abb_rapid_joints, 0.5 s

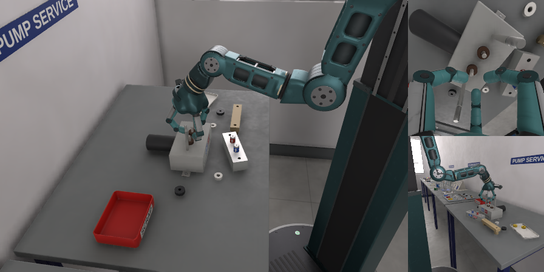R joints 47 4 99 9 -64 166, 357 -272 95, 0 0 -100, -83 56 0, 30, tips 0 -24 136, 20 12 136, -20 12 137. Torso joints 825. Base. Camera 643 434 687, -33 -71 -62, -90 44 -3
MoveAbsJ [46.9,3.6,99.5,9.2,-64.2,166.0], vmax, fine, tool0;
g_MoveTo 30.2;
Set_thumb [0.0,-23.6,136.2];
Set_index [20.1,11.6,136.5];
Set_middle [-20.2,11.7,136.6];
Set_torso [825.1];
Set_base [0.0,0.0,0.0];

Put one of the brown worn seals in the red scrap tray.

MoveAbsJ [46.1,5.0,89.9,8.6,-55.7,166.5], vmax, fine, tool0;
Set_thumb [0.0,-23.5,136.2];
Set_index [20.1,11.2,136.4];
Set_middle [-20.5,11.7,136.6];
Set_base [-0.2,0.0,0.0];
